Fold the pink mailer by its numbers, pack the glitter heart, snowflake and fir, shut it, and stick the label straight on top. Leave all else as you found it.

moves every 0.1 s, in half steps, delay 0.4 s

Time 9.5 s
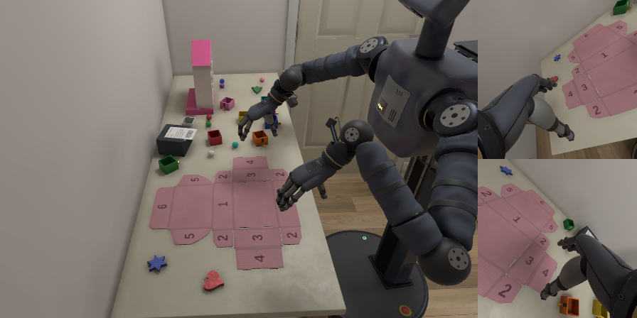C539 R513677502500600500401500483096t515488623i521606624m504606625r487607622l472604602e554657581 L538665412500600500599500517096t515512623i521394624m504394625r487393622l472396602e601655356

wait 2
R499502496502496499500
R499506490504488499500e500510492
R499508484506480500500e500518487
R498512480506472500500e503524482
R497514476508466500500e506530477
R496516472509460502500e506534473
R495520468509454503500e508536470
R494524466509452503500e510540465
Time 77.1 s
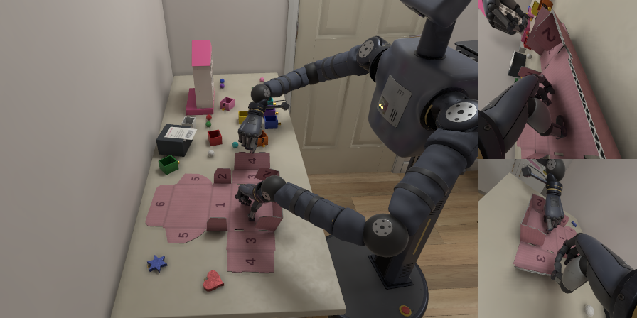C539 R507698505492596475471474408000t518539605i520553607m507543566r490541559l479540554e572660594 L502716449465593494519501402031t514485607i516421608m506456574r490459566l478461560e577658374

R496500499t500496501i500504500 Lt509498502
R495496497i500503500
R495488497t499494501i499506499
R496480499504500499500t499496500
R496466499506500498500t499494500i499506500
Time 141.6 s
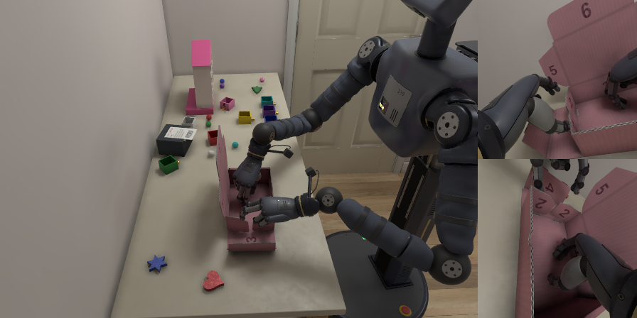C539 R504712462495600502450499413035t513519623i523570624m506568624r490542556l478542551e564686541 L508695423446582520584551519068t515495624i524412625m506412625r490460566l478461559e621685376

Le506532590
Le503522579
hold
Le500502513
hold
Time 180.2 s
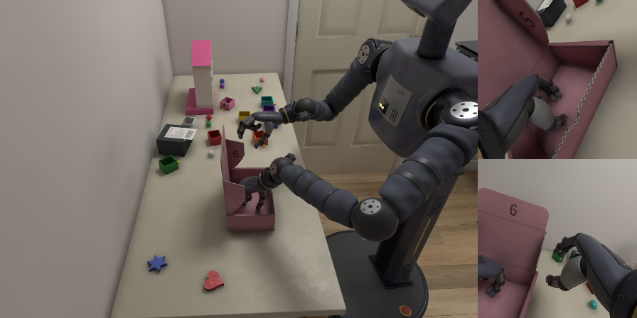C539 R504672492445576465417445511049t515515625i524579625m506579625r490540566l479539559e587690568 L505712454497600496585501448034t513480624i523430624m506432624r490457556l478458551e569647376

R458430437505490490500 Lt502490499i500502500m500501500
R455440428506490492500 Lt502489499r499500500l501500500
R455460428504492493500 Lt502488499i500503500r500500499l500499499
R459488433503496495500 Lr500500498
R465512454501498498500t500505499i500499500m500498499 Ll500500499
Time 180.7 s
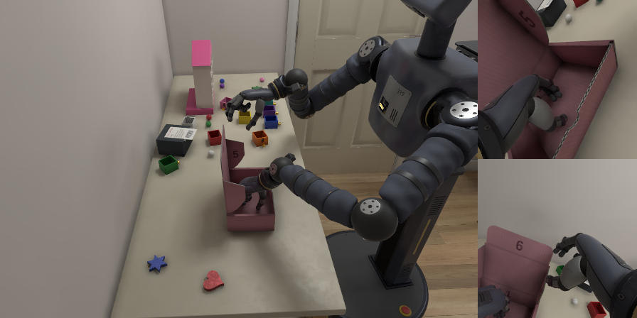C539 R496648481455581464412452502049t515515625i524579625m507579625r490540566l479539559e559679555 L505712454497600496585500448035t513480624i523430624m506431624r490457558l478459552e569647376

R475524478t501512499i499495500m500495499r500500499l500500499 Lr500499499
R480528496499500502500t500504500i500495500m500495500r500500501l500500501 Lt502490499i500502500
R484530501499500504500t500503500i500498500m500498500r500500501l500501500 Lt502491499m500499500
R484528501499500504500t500511498i500494499m500494499r500500498l500501498e510512518 Lt502492499r500500501
R485526500499500504500t500501500i500499500m500499500r501500500l501500500 Li501501500r500501501l501500501
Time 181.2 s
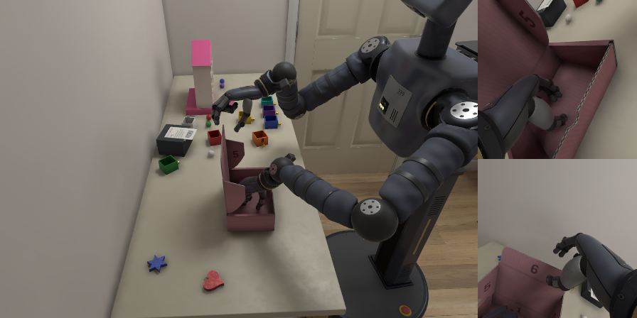C539 R487642465461585464410456495046t515517624i524579625m506578625r490540566l479539559e547670539 L505712453497600496585500448034t513480624i523429624m506432624r490457556l478458551e569647376

R487524500t500507499i500495500m500496500r500500499l501500500 Lt502491499i501502500
R489524499499500502500t500497501i500498501m500499501r500500501l500500501 Lt502489499i500503500m500501500
R491522498499500504500t500501501i500496500m500496501l500500501 Lt502488499r500499499l500500499
R491516498i500495500m500496501r500500501
R491512498t500501500i500498500m500499500
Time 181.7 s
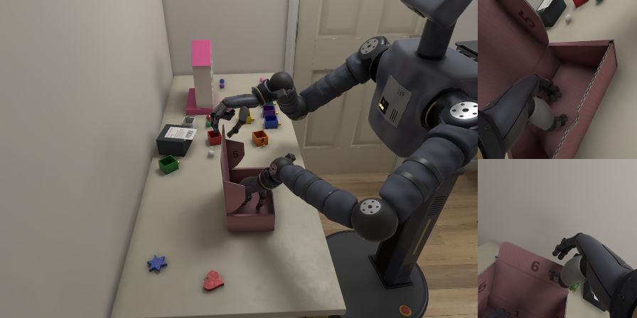C539 R485648466457583464412453496030t515527624i524572625m506572625r490540565l479539559e549673541 L505712454497600496585500448035t513480623i523430624m506431624r490457557l478459552e569647376

Rt501510497i499494499m500495498r500500499l500500499
Rt500501500i500499500m500499500r499500500l501500500
R492504500500500500500t500506499i500497499m500496499r500500499l500500499
Rt499498501i501499500m500498500r500500501l500500501 Lt502490499
Rt500505499i500497499m500497499r500500499l500500499 Li500502500
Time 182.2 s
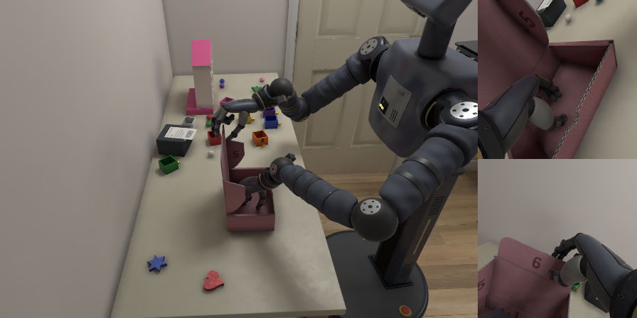C539 R485651465455582463413450496024t515528624i524567625m506568625r490540566l479539560e552675543 L505712454497600496585500448034t513480624i523429624m506432624r490457556l478459551e569647376

Rt501515495i499492498m499492497r500500497l500500498 Lm500499500
Rt500501501i500497501m500497501r500500501l501500500
Rt499495501i500503501m500502501r500500502l500500501
Rt500504499i499498499m500499500r500501500l501500500
Rt502521492i498490496m499490496r500500497l500500497 Lt503489499i501503500m500501500
Rt503526489i498487496m499487495r500500497l501500497
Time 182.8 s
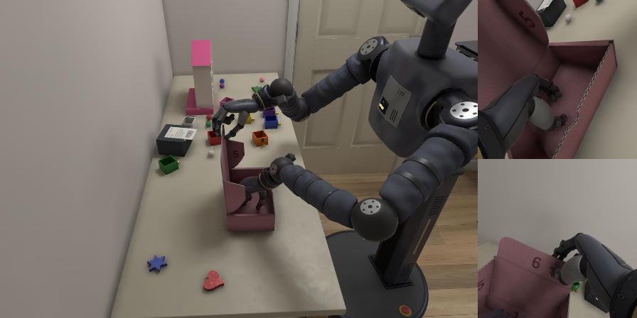C539 R484651466455581463414450496007t516538622i523560624m506561623r490540564l478539558e552675543 L505712454497600496585500448034t513480624i523429624m506432624r490457556l478459551e569647376

Rt502520491i499488496r500500497
Ri499487495r500500497l501501498 Li500503500
Rt502519491i498487495l500500498
Rt502521490i498486494m500491496r500500497l500500498
Ri498485494l500500498 Lt502490499i500502500
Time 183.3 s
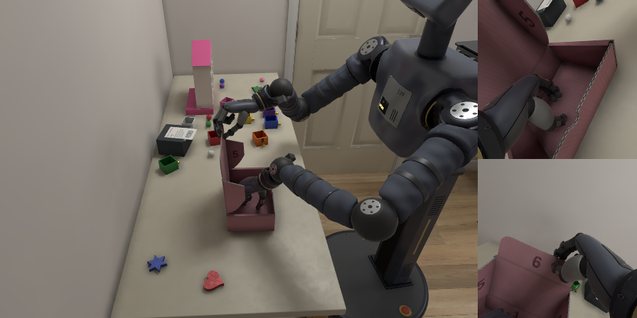C539 R484651466455581463413450496000t516543621i523559624m505556623r490540563l479539557e552675543 L505712454497600496585500448034t514480624i523429624m506432624r490457556l478459551e569647376

Rr500501497l500501498 Lm500499500
hold
R493506498501500502500
R501508498500500513500r500501499l500501499
R512508498499500523500 Lt502489499i500503500m500501500
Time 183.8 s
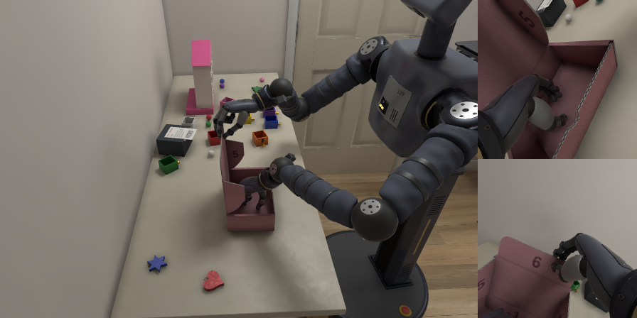C539 R484651466455581463413450496000t516543622i524558624m505555623r490540559l479540553e552675543 L505712454497600496585500448034t513480624i523429624m506432624r490457556l478459551e569647376

R518510499499500530500
R518512499497500532500r499501499 Lt502488499
R518514499497498532500
R516518499497498532500
R516522499497500532500e547530523 Lt502490499i501502500m500499500
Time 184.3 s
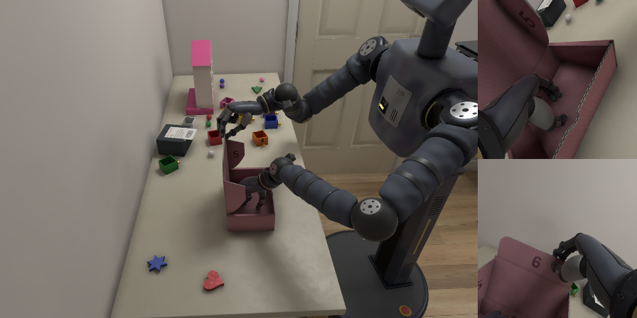C539 R487651466445575463420440496000t516543622i524558624m506555623r490542557l478541551e555678545 L505712454497600496585500448034t513480624i523429624m506432624r490457556l478459551e569647376

R516524499499500532500e550528520 Lt502492499
R514530498499500532500t501520490i496483493m500490495r500501499e555530517 Lt502493499i501501500m500498500r500501501l500500501
R512534498499500530500 Lt502493500
R503530497499500517500 Lt502490499i500503500m500501500
Rt500518491m499489494 Lt502489499
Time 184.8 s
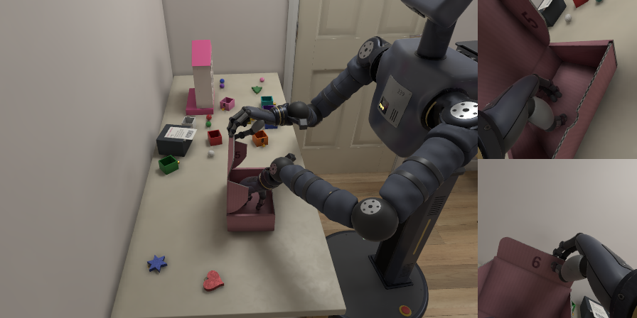C539 R493653466426555462441419498000t517544622i524559625m506555624r490542556l478541551e566686550 L505712454497600496585500448034t513480624i523429624m506432624r490457556l478459551e569647376

R487518498502500499500t500517493 Lr500499499
Ll501500499
R487518498502500499500
R489528497500500508500
R493540498499500517500
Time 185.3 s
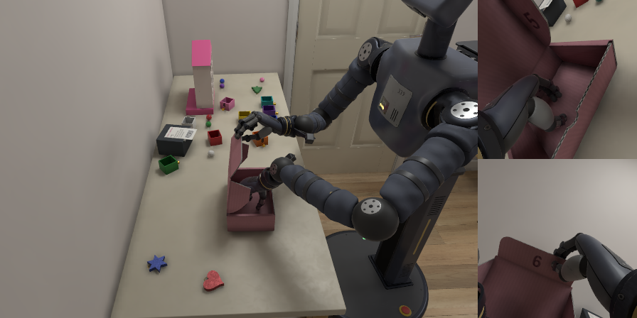C539 R497655466417541462457410499000t517546621i523560625m506556624r490543556l478541551e576691552 L505712454497600496585501448034t513479624i523429624m506432624r490458557l478459552e569647376

R491548498499500519500
R487550498501500516500t499514493i497481492m499486493
R482548497500500513500 Lt502491499
R480546498498500509500t501516491i498484493
R479542498500500506500 Li500503500m500499500
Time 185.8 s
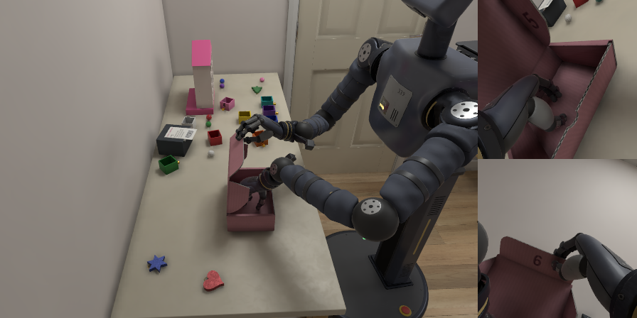C539 R498657466413532461466406499000t517547621i523560625m506557624r490543556l478541551e580693553 L506712453497600496585501448033t513479624i523429624m506432624r490457556l479459551e569647376

R477540499499500504500t502520490i499488495m499488494
R475538499501500502500
R475534499t502520491i498492497m499489495 Lt503490499m500501500
R483520499500502494500t502516493i498494498m499490496 Lt503489499
R494506500500502487500t502511495i499495498m499492497
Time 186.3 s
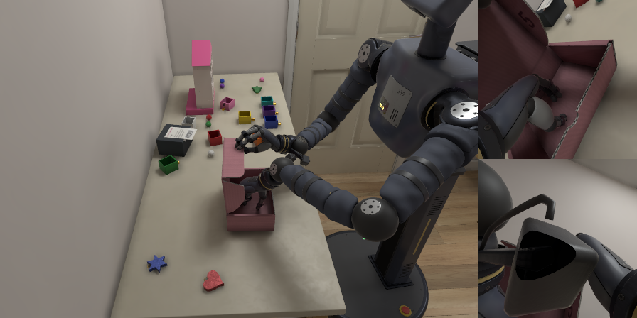C539 R497665466410521461478402499000t515542622i523554623m506556624r490543556l478541551e585695553 L505712454497600496585501448034t513479624i523429624m506432624r490457556l479459551e569647376

R501498502501502483500t501504499i500498499m500497499
R502492501501502483500t500499500i501500500m500501500 Lt503490499
R501486502500500485500t500498500i501502500m500502500e515508487 Lt502491499m500499500
R496482501500500487500t500500499i500500499m500501500e507504489 Lt502492499i501502500
R494480500500500487500t500499500i500500499m500501500 Ll500500501
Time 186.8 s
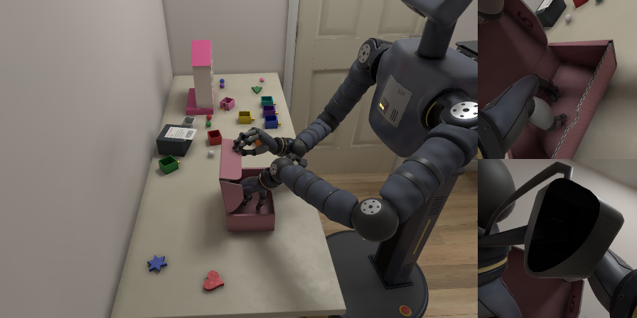C539 R496666466410522462476403499000t514541623i523555624m506558624r490543556l478541551e584695552 L505712454497600496585501448033t513479624i523429624m506432624r490457556l479459551e569647376

R494478500500500487500t500494500i500503500m500504500r500500501 Lt502491499
R492478500500500487500t500487501i500511501m500508501r500499502l500499504 Lt502489499i500503500m500501500
R491480498500500487500t500491501m500504501r500498506l500499503
R496480499502500485500t501489501i500510501m500507501r500499504l501497504 Ll500500499
R502480499502500485500i500504501m500504501r500497504l501498503
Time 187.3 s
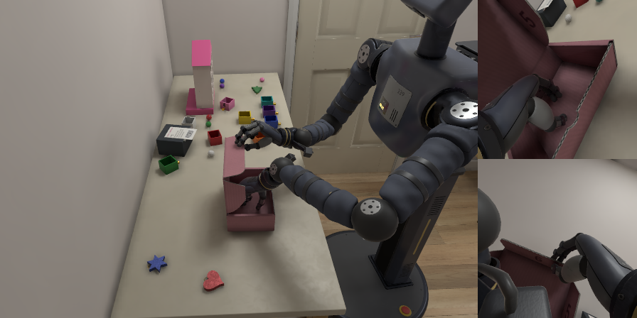C539 R497661466413532462465406499004t514540623i524558624m506560624r490543556l478541551e587696550 L505712454497600496585501448034t513480623i523429624m506432624r490457556l478459551e569647376

R508478500501500483500t500492501i500505501m500507501r500498503l501499503
R512476498501500481500i500502500m500504500r500499503
R515478500502500480500t500494500i500505500m500506500l500500502
R516482499502500479500t500497500i500502500m500503500r500500502
R516484499502500479500t500494500i500506500m500505500r500501502
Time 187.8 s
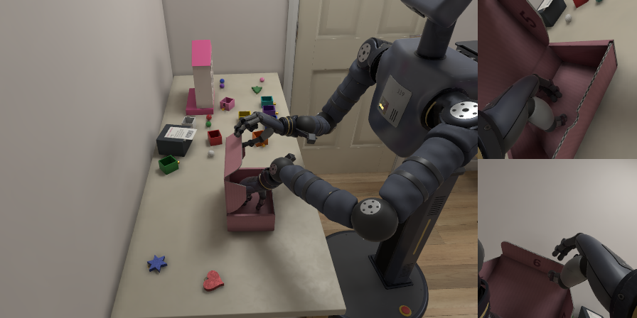C539 R499655466418543462454411498031t515524624i524571625m506570625r490540562l479538556e581694549 L505712454497600496585500448034t513480623i523430624m506433624r490457556l478459551e569647376

R515484500502500479500m500504500l501501501
R506492500
hold
R491504498
hold
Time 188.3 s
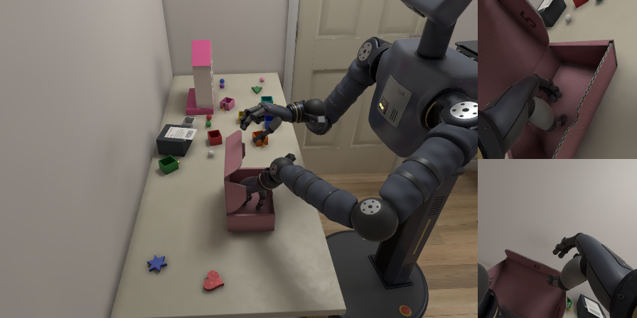C539 R506649466427558463439421497046t514516624i524577625m506577625r490540566l478538559e575692545 L505712454497600496585501448034t513480623i523430624m506433624r490457556l478459551e569647376

hold
R492504500499500498500
R502510514500504494500t501497500i500502500m500503500 L502530493t502490499
R522518537502512487500 L502506493
R533524555503518482500m500502500 L503480495i500502500m500499500
R534524559506522477500e507502508 L503456495t500506501i500498501m500495501r500503510l501502509
R531524560506526473500e487492506 L502430499t500508502
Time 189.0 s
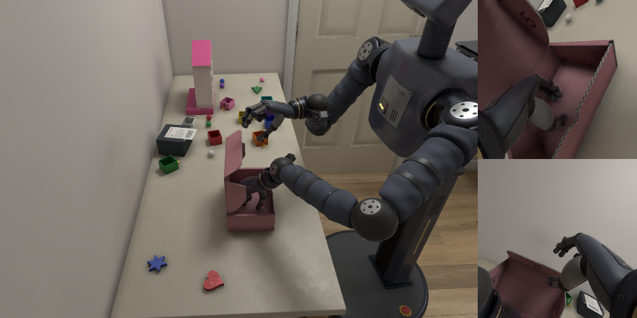C539 R507648466429560463436423497050t514514624i524579625m506579625r490540566l479539560e573692543 L505712454497600496585501448034t513480623i523430624m506433624r490457556l478459551e569647376

R521518550506524477500e491494497 L502434501
R509512524502512487500 L498464501
hold
hold
hold
